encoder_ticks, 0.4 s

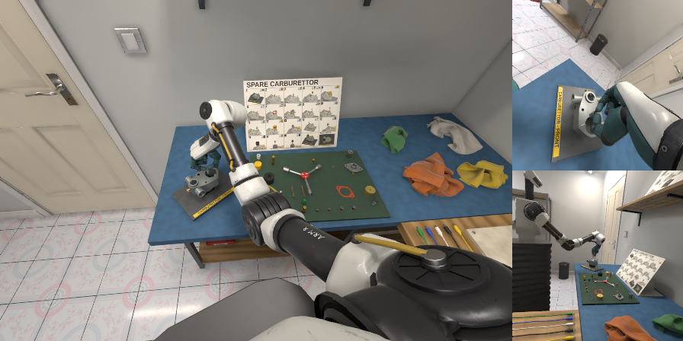R joints 44 -4 72 33 -102 -64, 573 -94 136, -1 0 -100, 22 98 0, 0, tips 17 36 106, 19 54 108, 6 44 70, -10 41 63, -21 39 57. Torso joints 395. Base. Head -26 49. Camera 69 -36 694, 58 -28 -76, -43 -90 0
2545,2001,2864,2428,888,1323,0,17,36,106,19,54,108,6,44,70,-10,41,63,-21,39,57,395,0,0,2048,1756,2603

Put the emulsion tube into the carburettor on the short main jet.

2644,1970,2641,2406,996,1245,0,18,37,105,19,52,107,6,44,70,-10,41,63,-21,40,57,395,0,0,2048,1757,2603
